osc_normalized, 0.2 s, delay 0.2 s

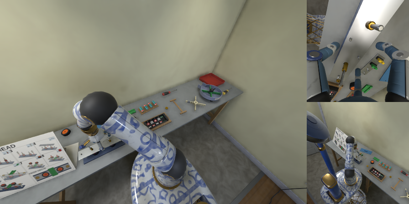R 424 293 85, -1 1 -100, 100 -2 -1, 98, tips 0 -57 147, 49 28 146, -49 28 146. Base. Camera 10 113 803, 59 -32 -74, -48 -88 0

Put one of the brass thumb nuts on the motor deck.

[-0.002, -0.009, 0.213, 0.000, 0.000, 0.000, -0.35, 0.000, 0.013, 0.000, -0.014, -0.006, 0.001, 0.009, -0.006, 0.000, 0.000, 0.000, 0.000]
